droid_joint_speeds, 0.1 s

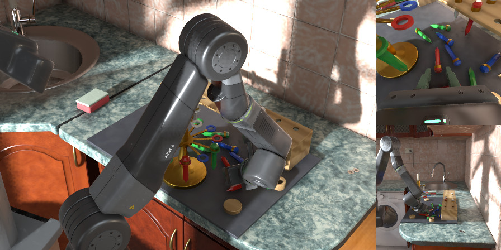R joints 38 46 96 67 52 -129, 496 -167 32, 56 48 -67, 66 -76 0, 38. Torso joints 496. Base. Camera -538 -454 996, 74 30 -60, 38 -92 0

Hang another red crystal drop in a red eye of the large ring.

[-0.04, 0.05, -0.02, 0.04, -0.03, -0.03, 0.66, 0.000, 0.000, 0.000, 0.00]
